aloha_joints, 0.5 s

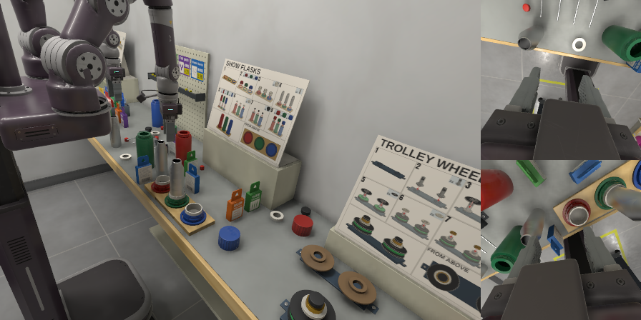R joints -17 34 11 127 -5 9 43, 342 -104 212, -1 -2 -100, -35 -94 2, 66. L joints 13 -6 43 124 0 19 -13, 281 240 272, 0 0 -100, 0 -100 0, 61. Torso joints 855. Base. Camera -97 -918 598, 63 62 -46, 74 -67 10
[0.224, -0.104, 0.753, 2.171, -0.004, 0.324, -0.224, 0.64, -0.302, 0.587, 0.191, 2.225, -0.090, 0.152, 0.751, 0.71, 0.855, 0.000, 0.000, 0.000]

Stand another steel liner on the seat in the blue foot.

[0.225, -0.104, 0.753, 2.171, 0.000, 0.324, -0.229, 0.64, -0.488, 0.693, 0.180, 2.090, 0.011, 0.185, 0.945, 0.71, 0.855, 0.000, 0.000, 0.000]
